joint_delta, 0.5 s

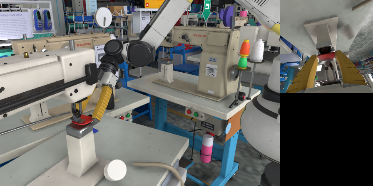R joints -32 55 144 44 78 -78, 498 502 976, -19 68 -71, -96 -26 0, 63. Torso joints 228. Camera -91 836 1308, 66 -66 -36, -71 -71 0

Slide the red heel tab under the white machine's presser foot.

R495504504499491504525
